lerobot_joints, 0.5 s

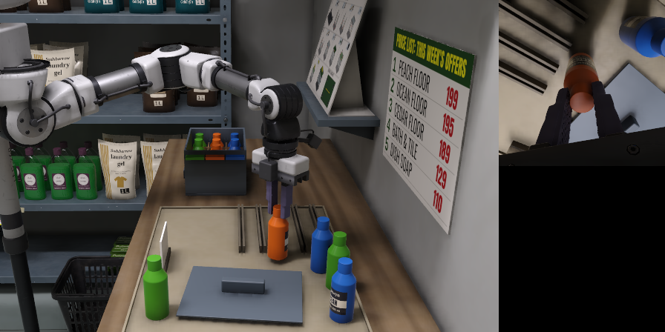R joints -42 101 93 99 -100 -86 -101, 758 -66 128, 1 0 -100, 71 -71 1, 23. Torso joints 645. Base. Camera 668 -1063 587, 3 94 -34, 100 -3 1
{"j1.pos": -42.4, "j2.pos": 100.7, "j3.pos": 92.5, "j4.pos": 98.8, "j5.pos": -100.0, "j6.pos": -85.5, "j7.pos": -100.9, "grip.pos": 21, "t1.pos": 645.4, "forward.pos": 0.0, "left.pos": 0.0, "turn_left.pos": 0.0}

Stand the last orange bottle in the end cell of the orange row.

{"j1.pos": -44.2, "j2.pos": 107.4, "j3.pos": 84.1, "j4.pos": 95.8, "j5.pos": -107.8, "j6.pos": -93.4, "j7.pos": -99.1, "grip.pos": 0, "t1.pos": 646.9, "forward.pos": 0.0, "left.pos": 0.0, "turn_left.pos": 0.0}
